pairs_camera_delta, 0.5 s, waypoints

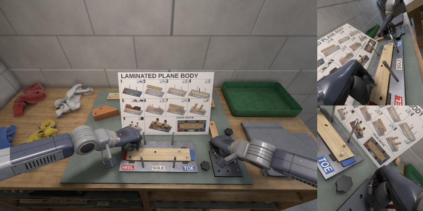R 247 214 660, 1 69 72, -34 -68 66, 0, tips 18 35 105, 19 54 108, 6 44 70, -10 40 62, -21 39 56. L -90 178 636, 19 63 76, -78 57 -27, 0, tips 21 -44 80, 18 -46 124, 6 -43 74, -10 -41 66, -22 -39 60. Base. Head 0 46. Camera 646, 0 -70 -72

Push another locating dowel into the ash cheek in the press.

R: position x=+0 y=-1 z=+1 rotation rx=-0.1 ry=+0.1 rz=+0.0 thumb thumb_x=+0 thumb_y=+5 thumb_z=-2 index index_x=+1 index_y=-7 index_z=-4 middle middle_x=+0 middle_y=+0 middle_z=-4 ring ring_x=+0 ring_y=+0 ring_z=-3 little little_x=+0 little_y=+0 little_z=-3 | L: position x=-4 y=+6 z=+3 rotation rx=-1.2 ry=-1.2 rz=+1.1 thumb thumb_x=+0 thumb_y=-1 thumb_z=+0 index index_x=+0 index_y=-3 index_z=+1 middle middle_x=+0 middle_y=+0 middle_z=+1 ring ring_x=+0 ring_y=+0 ring_z=+0 little little_x=+0 little_y=+0 little_z=+0 | base forward=+0 left=+0 turn_left=+0.0
